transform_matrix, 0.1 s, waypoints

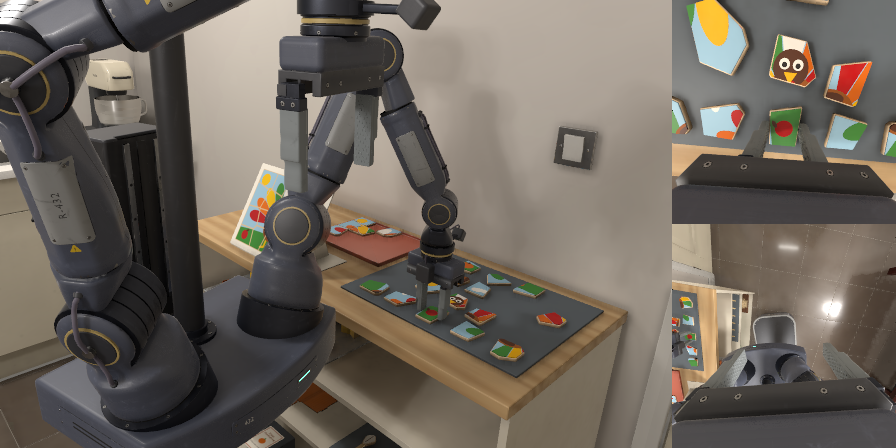R 354 -130 453, 0 0 -100, 0 -100 0, 110. L 266 392 24, 0 0 -100, 97 -23 0, 42. Base. Camera 644 -570 587, -51 79 -35, 84 55 2
right matrix: 1.000 0.000 -0.002 0.354 0.000 -1.000 0.000 -0.130 -0.002 0.000 -1.000 0.453; gripper: 0.110
left matrix: 0.227 0.974 0.005 0.266 0.974 -0.227 0.005 0.392 0.006 0.003 -1.000 0.024; gripper: 0.042
base: 0.000 0.000 0.000

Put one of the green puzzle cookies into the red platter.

right matrix: 1.000 0.000 -0.001 0.354 0.000 -1.000 0.000 -0.130 -0.001 0.000 -1.000 0.453
left matrix: 0.234 0.972 0.002 0.266 0.972 -0.234 0.005 0.392 0.005 0.001 -1.000 0.030; gripper: 0.037
base: 0.000 0.000 -0.001
